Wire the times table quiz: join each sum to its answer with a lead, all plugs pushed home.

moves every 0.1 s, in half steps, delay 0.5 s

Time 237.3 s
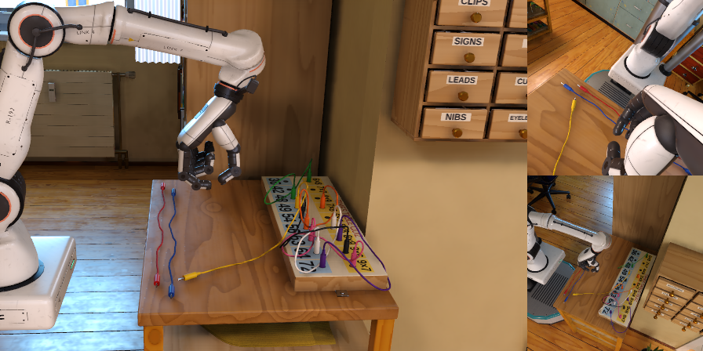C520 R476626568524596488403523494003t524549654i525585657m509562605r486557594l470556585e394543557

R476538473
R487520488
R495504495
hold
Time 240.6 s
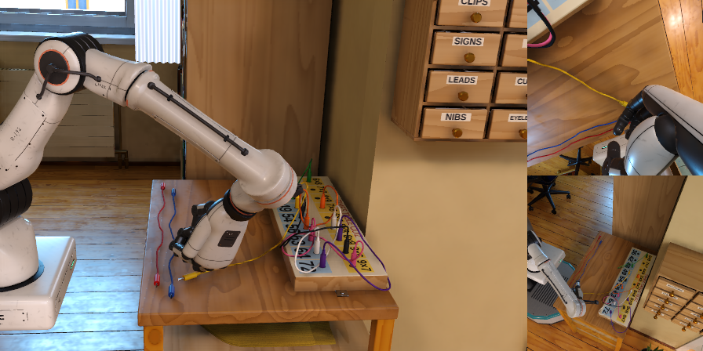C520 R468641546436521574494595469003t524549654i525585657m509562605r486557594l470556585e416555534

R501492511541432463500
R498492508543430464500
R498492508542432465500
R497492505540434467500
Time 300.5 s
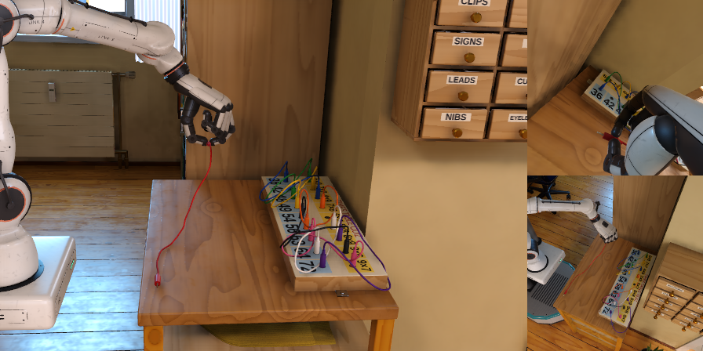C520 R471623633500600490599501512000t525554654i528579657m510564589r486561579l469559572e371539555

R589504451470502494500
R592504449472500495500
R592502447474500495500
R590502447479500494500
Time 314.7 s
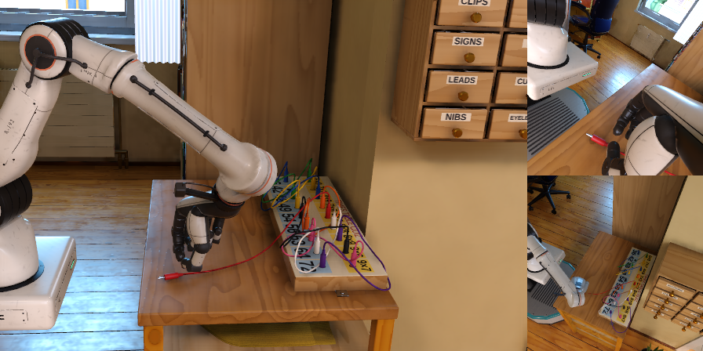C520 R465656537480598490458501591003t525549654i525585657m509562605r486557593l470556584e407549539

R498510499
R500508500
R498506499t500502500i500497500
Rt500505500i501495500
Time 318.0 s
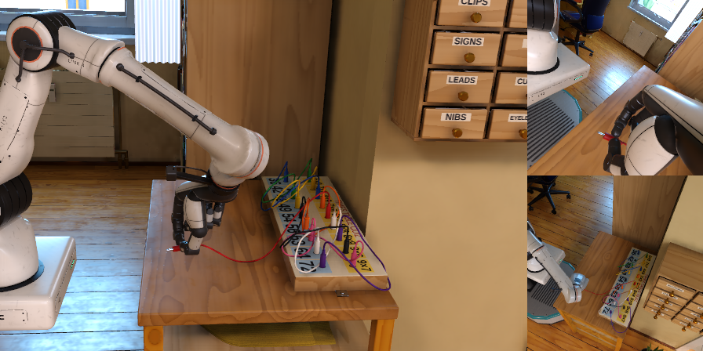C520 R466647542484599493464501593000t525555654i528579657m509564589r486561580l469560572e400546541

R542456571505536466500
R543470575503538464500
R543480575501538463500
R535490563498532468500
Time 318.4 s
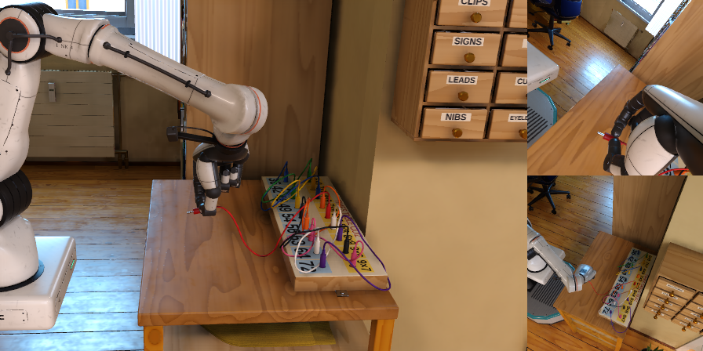C520 R476630558498600498481501598000t525555654i528579657m509564589r486561580l469560572e389541546

R527496548498524475500
R522500541498520477500
R522502537497518479500
R523500539497518479500
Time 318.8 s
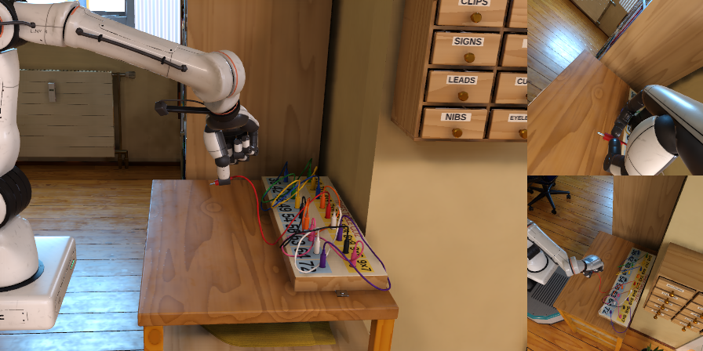C520 R485622571516599498505501600000t525555654i528579657m509564589r486561580l469560572e378539549

R524502541497518481500
R522502541494518482500
R523500539494516482500t502512494
R522498537496512484500
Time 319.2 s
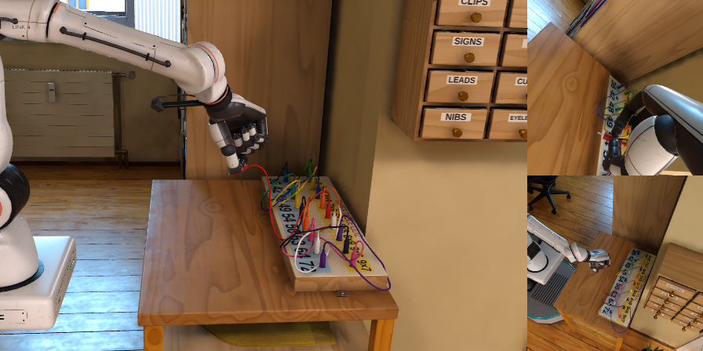C520 R493621583532594490525502597000t525555654i528579657m509564589r486561580l469560572e368539550

R519500532497510487500
R517500531497510489500
R515502529496510491500
R517502529496510491500
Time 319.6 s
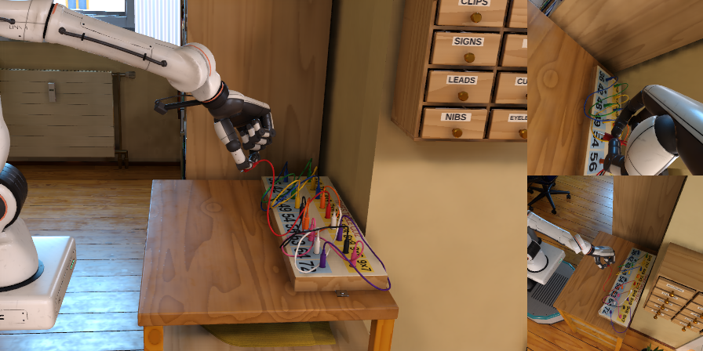C520 R499621591542589481539501592000t525555654i528579657m509564589r486561580l469560572e366539550

R519500530496510491500
R522500537494510490500
R526500542495510488500
R530500545495510488500
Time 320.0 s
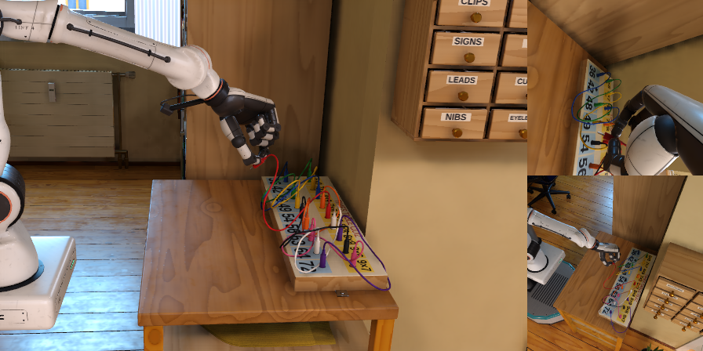C520 R504621598547584474547500588000t525554654i528579657m509564589r486561580l469560572e368539550

R531498547492512490500
R542498562492514490500
R554502580493514488500
R558514585491512487500
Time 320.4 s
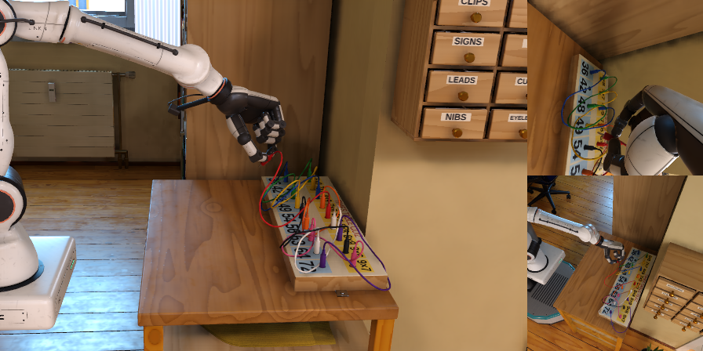C520 R509621606550580466555500583000t525555654i528579657m509564589r486561580l469560572e374539554

R554526580492510490500
R541554558
R529580539
R516590519499498496500
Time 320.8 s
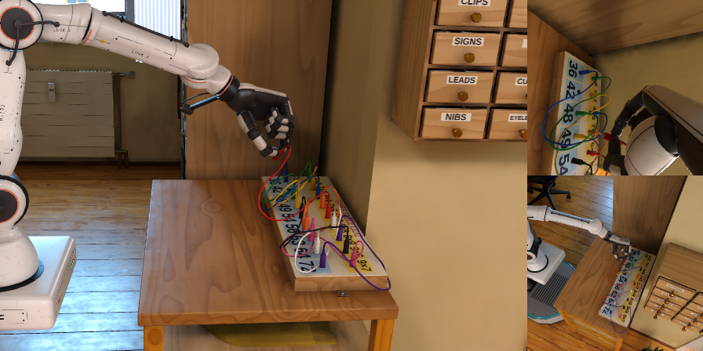C520 R516620617551575459562500578000t525555654i528579657m509564589r486561580l469560572e383541560

R508582508
R501568502
R499546498
R499522498
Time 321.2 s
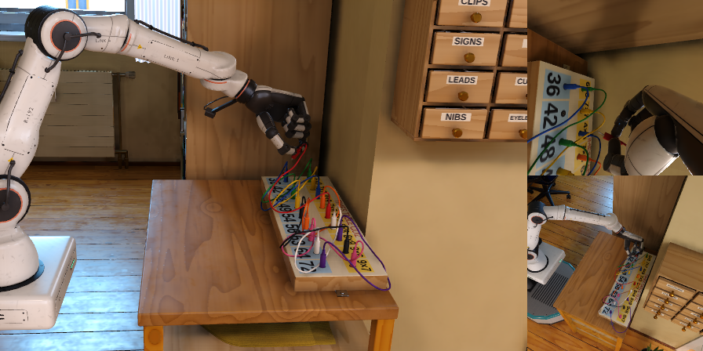C520 R527627633551571451569501573000t525555654i528579657m509564589r486561580l469560572e398548575

hold
hold
hold
R499496498
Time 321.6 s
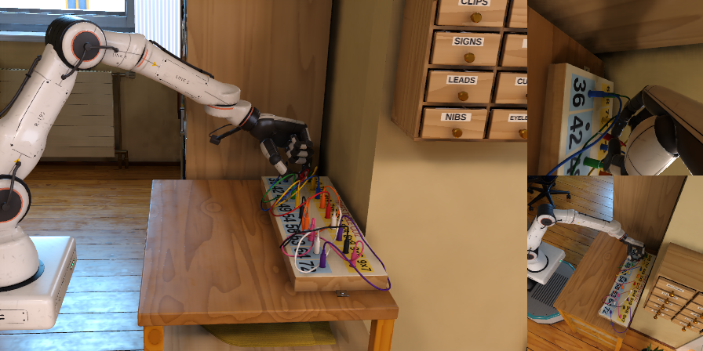C520 R530644637552570451568500573000t525554654i528579657m509564589r486561580l469560572e404553581

R498492499
R493492504
R487494509
R488498507
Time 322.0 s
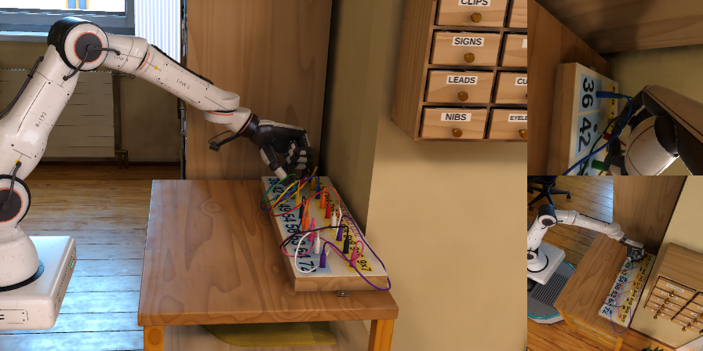C520 R530647637553569451568499573000t525555654i528579657m509564589r486561580l469560572e405554581

R491502504
R493506502
R494506500
R493502502
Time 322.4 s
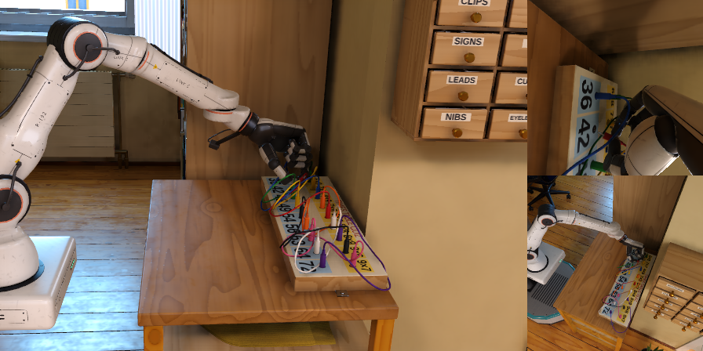C520 R529646638553569451568500573000t525555654i528579657m509564589r486561580l469560572e405553581

R491498504
R488498507
R485500509
R484504512t502513493i501485492
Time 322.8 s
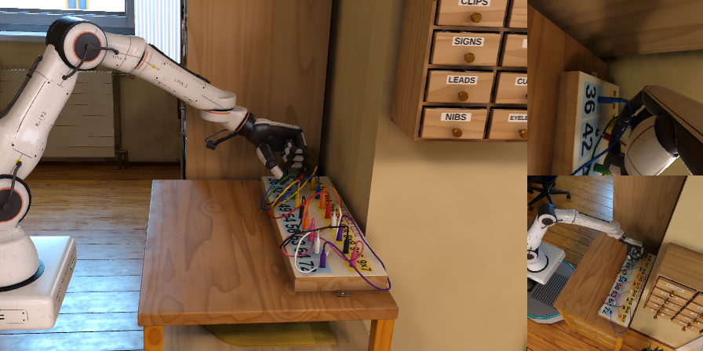C520 R528647639553569451568500573000t525555654i528579657m509564589r486561580l469560572e404553582

R485506511
R489506503
R495506497
R497508497
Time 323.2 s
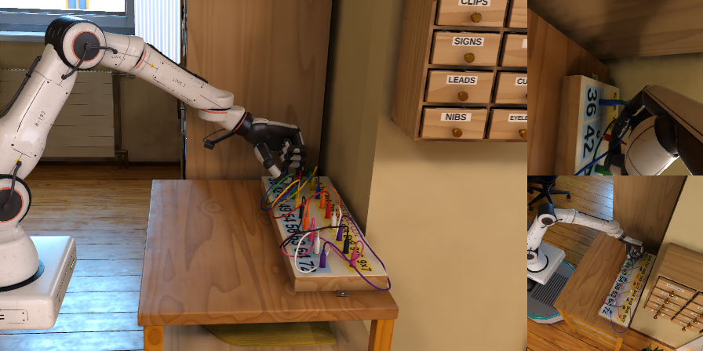C520 R526647640553569451568499573000t524554654i527579657m509564589r486561580l469560572e404553582

hold
R496508499
hold
hold
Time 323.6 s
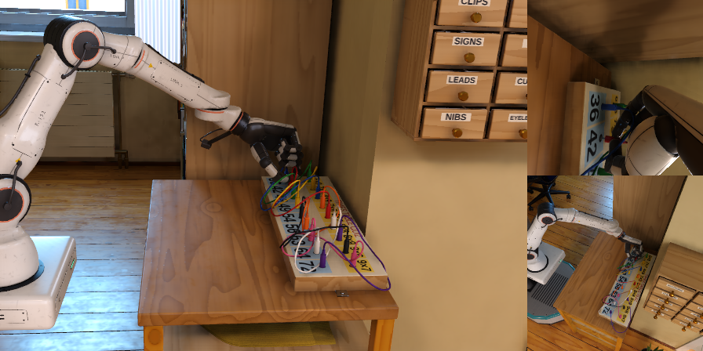C520 R524647642553569451568499573000t523554655i526579658m509564589r486561580l469560572e403553583

R501502498t503513494i503487493m500500501r500500501l501499501
R503502497t502506497i501494496m500498507r500497504l501498505
R503500497t502499499i500502498m499501510r500499507l501497509
Rt501496500i499505499m499499513r500498508l501497510
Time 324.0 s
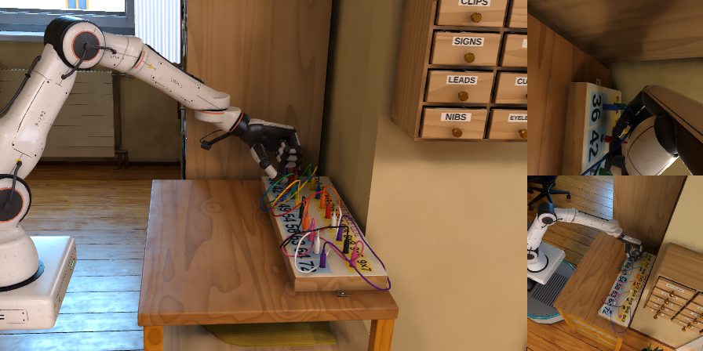C520 R524648642553569451568499573000t523554655i526579657m509564589r486561580l469560572e403553583

R501496498i499505500m500499509
Rt501496501r500500503
R499492498m500500503r500500503l500500502
R499492498t500499500r500500503
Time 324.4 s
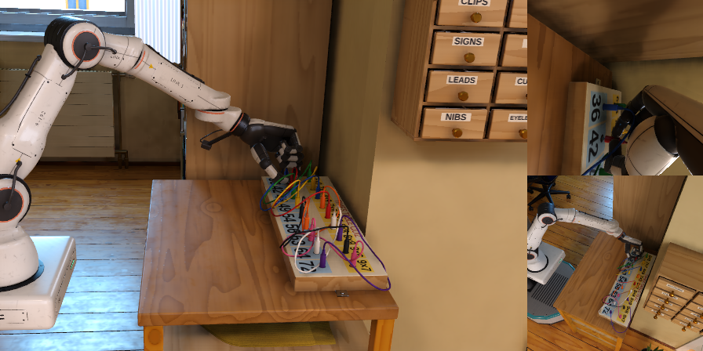C520 R524648642553569451568500573000t523553654i526579657m509563593r486559582l469558575e403553583

R501480496t500501500i500499500
R503468495t500504500i501497500r500499502l501500500
R502472494t500505500i501495500r500499502
Rt500505500i501495500
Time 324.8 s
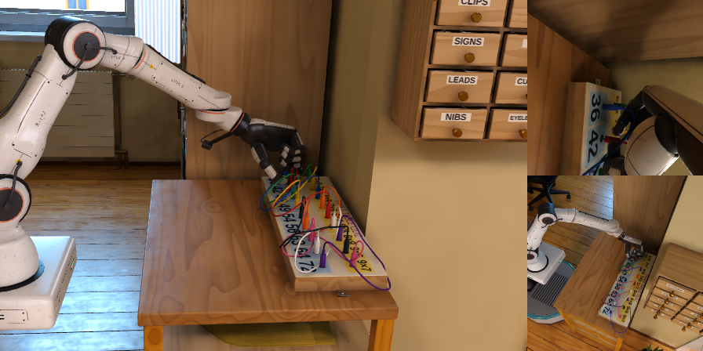C520 R524648642553569451568500573002t524549655i525584657m509562604r486558590l470556584e403553583

Rt500504500i500495500
R498500499t500503500i500495500
R498502499t500503500i500495500
R499504498t500499499i500499499
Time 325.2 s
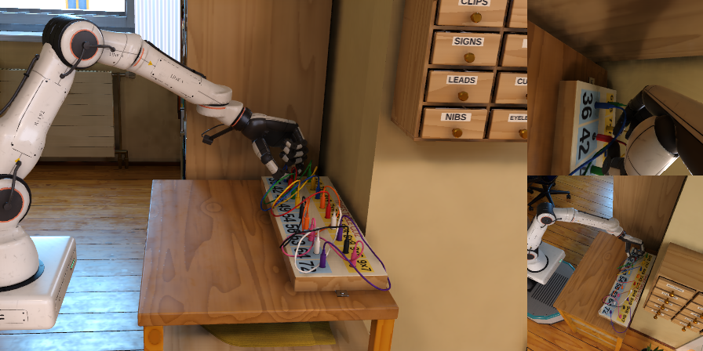C520 R525643641553569451568499573000t525552655i526582657m509562605r486557593l470556585e402552582

R499512498t501505497i501494497m500500499r500500498l500500499
R497522495t502511495i502489494m500500495r500500496l500500496
R498524493t503513495i503487494r500500496l501500496
R498528491i503487493m500500495r500500496l501501496
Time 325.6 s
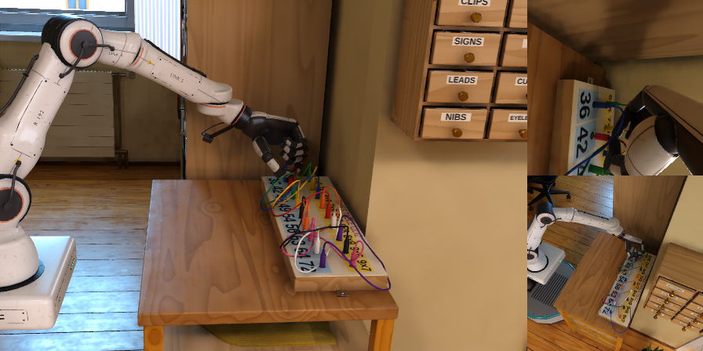C520 R525643641553569451568500573000t524555655i526578658m509562605r486557594l470556585e402552582

R498528493t505512495i502486492m500500496r500500496l501501496
R496530493t505512495i501485491m500500496r500500496
R496530493m500500496r500501496l500501497
R496530493m500500496r500501496l500501497
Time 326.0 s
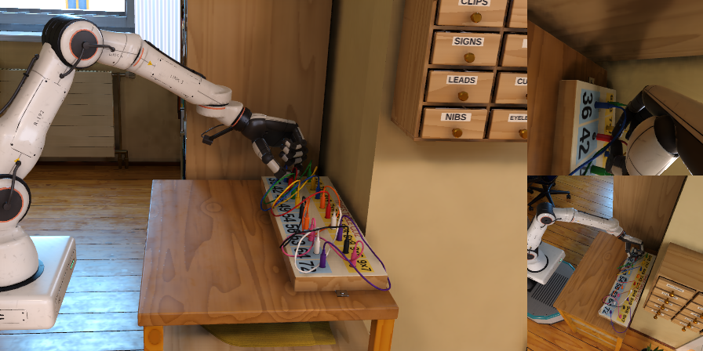C520 R525644641553569452568499573000t521556653i526578657m509562602r486557591l470556582e402552582

R494530490m500500496r499501496l500501497
R497526489m500500496r499501496l500501497
R500516494
R500508500m500501497r500502498l500501498
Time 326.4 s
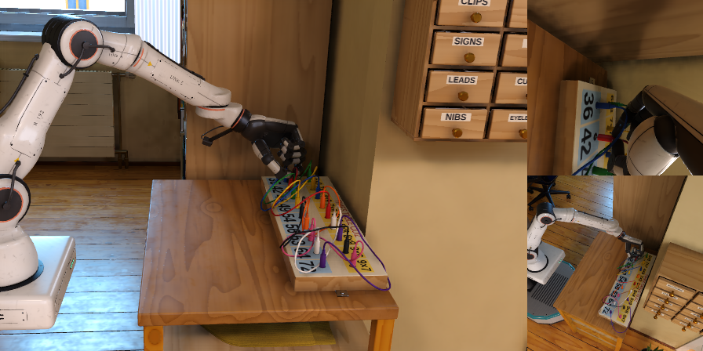C520 R525645641554569452568498574000t520557653i526578658m509562597r486557586l470557578e403553582

R500506500
hold
Rm500501499r499502499
hold
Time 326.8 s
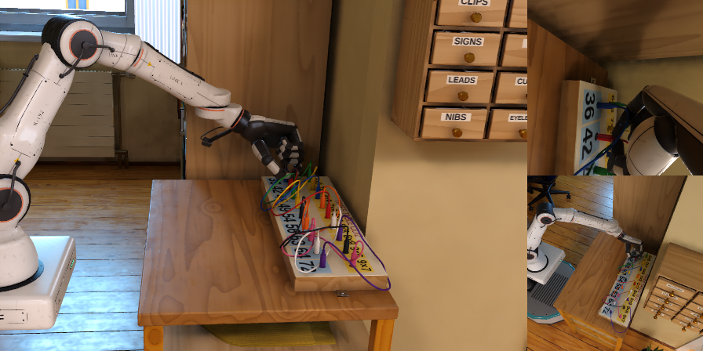C520 R525645641554570452568498574000t520557653i526578658m509562591r486558581l469558574e402552582

Rm500501500
R501504496t505508497i502490494m500500503r500499502l501499502
R503500497t505500500i501499497m500498510r500499505l501499505
R503498497t504494502i499505499m500496512r501495510l502496508
R501496496t503494502i499506500m499499511r500498511l501497509
R499496498t503493502i499506501m499500507
R497494495t501499501i500497500m500501505r500501505l500500504
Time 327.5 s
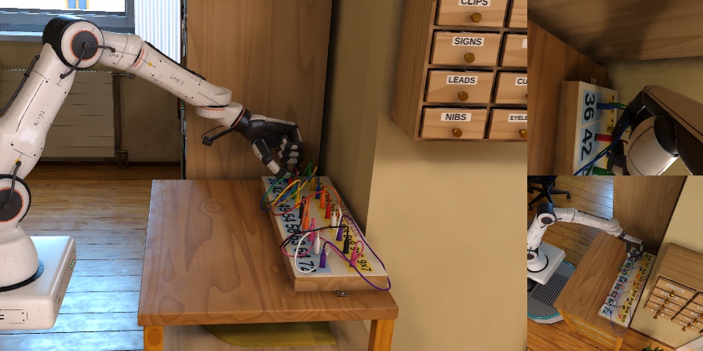C520 R525645642553569452568499573000t520556653i526578658m509564589r485561580l469559572e403553582

R497490497r500500502
R499492498
Ri501495500
R499500498i501495500
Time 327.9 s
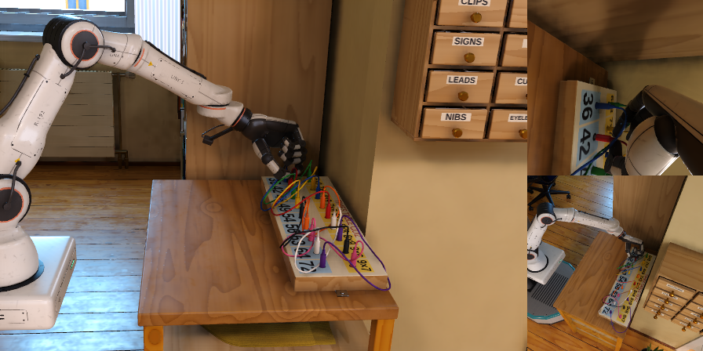C520 R525644642553569451568499573000t523552654i526582656m509561601r486557589l470555581e403553582

R499502498i501495500
R499502498i500495500
R497510497t500504498i500497498m499500499r500500499
R497516497t501510496i501492495m500500496r500500496l501501497
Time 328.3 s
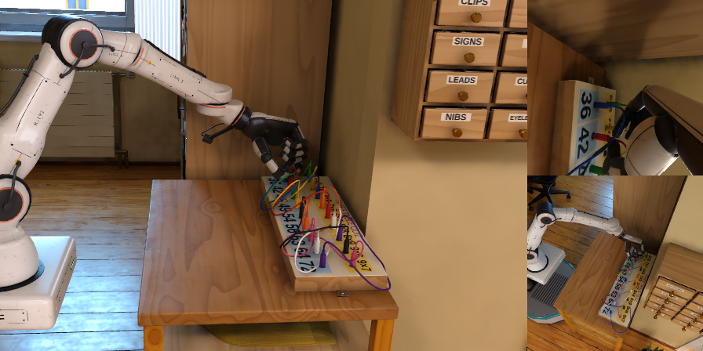C520 R525644641553569451568500573000t524551655i526579657m509561605r486557594l470555584e402552582

R497520495t503515493i503488492m500499495l501501496
R498520491t503515494m500500495r500500496
R498522491m500500495r500500496l501501496
R495522495m500500495r500500496
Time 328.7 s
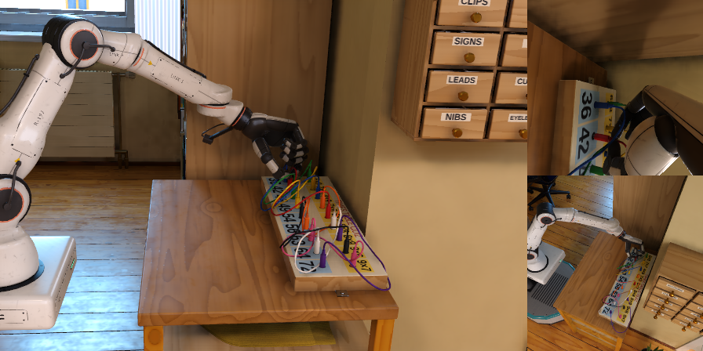C520 R525644641553569451568500573000t524551655i527575657m509562606r486557594l470555584e402552582

Rm500500496r500501496l500501497
R491522496m500500496r500501496l500501497
R489522493m500500496r500501496l500501497
R492522492m500500496r500501496l500501497
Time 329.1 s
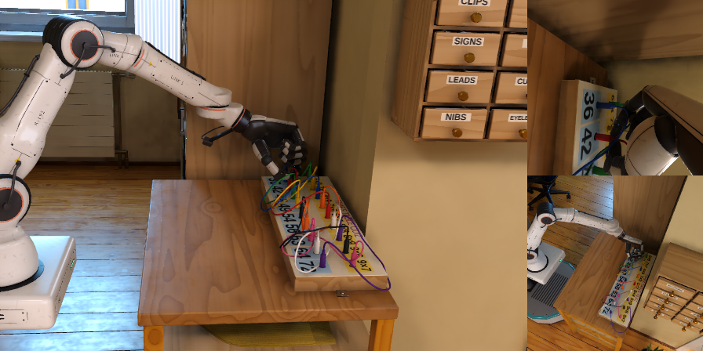C520 R526646641554569452568499573000t524553654i530576657m509561600r486557589l470556581e403553582

R494524490
Rm500501497r499501497l500501498
R495526495
R495526497i498485492m500502498r499502498
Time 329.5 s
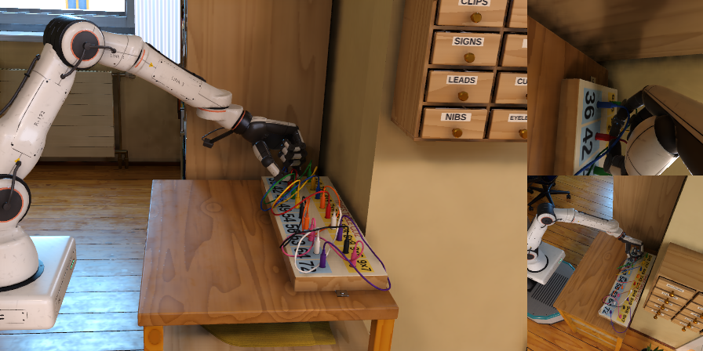C520 R526646641554569452568498573000t524554654i531576657m509562595r486558585l470557577e403553582

R491524496
R489522495
R492520492
R495520488
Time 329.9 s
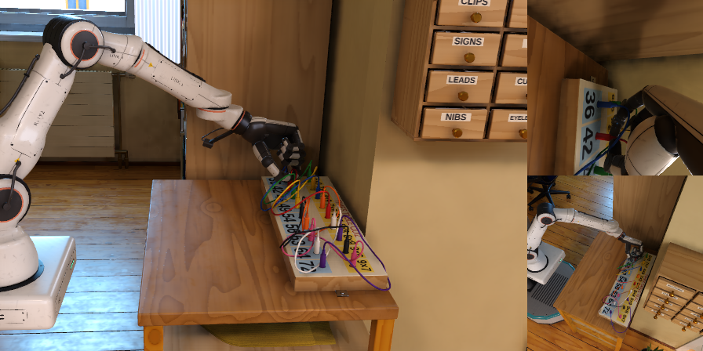C520 R526646641554569452568498573000t524554654i531577657m509562590r486559581l469559573e403553582

R496520491
R498518493
R497508497
R498500501
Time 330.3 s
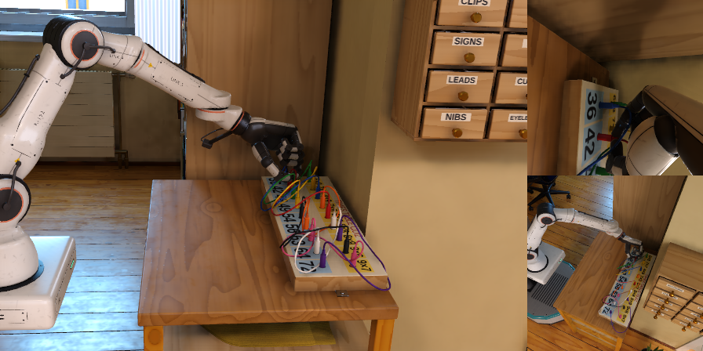C520 R525647641554570452568498573000t521555653i526576657m509564589r485560580l469559573e403553582

R498498501
hold
hold
hold
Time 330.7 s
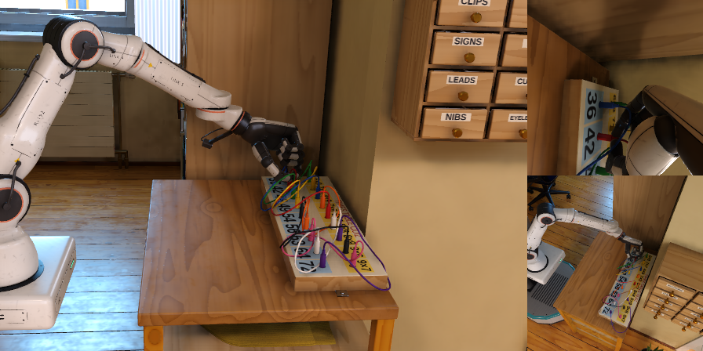C520 R525647641553570452568498573000t522555653i526576657m509564589r485560580l469559573e403553582

R501498498t504511495i503488493m500500501r500501501
R503496497502502501500t503505497i501496496m500501505r500499502l501498505
R501496496t502497500i499506499m500497511r500498507l502496507
R496494499t501495501i498509500m500499510r500497512l501498506
R490482508t501494501i498509500m500501507l500499503
R481468516i499505501m500502505r500499506l500500502
